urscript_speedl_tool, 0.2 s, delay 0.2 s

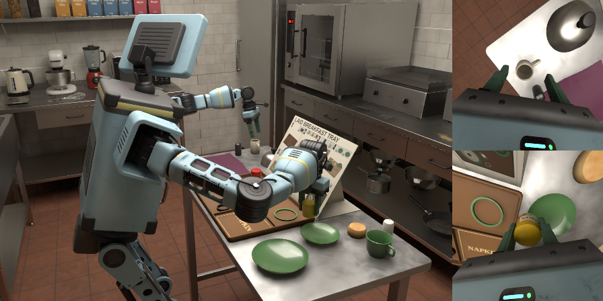R 263 662 1150, -1 100 0, 77 0 -64, 44. L 133 630 1873, 21 97 -10, -42 0 -91, 75. Base. Camera 742, -1 36 93, 100 3 0

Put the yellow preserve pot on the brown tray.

speedl(in_tool([0.114, -0.207, 0.004, 0.00, 0.00, 0.00]), a=5) # right
rq_move(168) # right
speedl(in_tool([-0.002, -0.002, 0.003, 0.00, 0.00, 0.00]), a=5) # left
rq_move(82) # left
set_base([0.000, 0.000, 0.00])
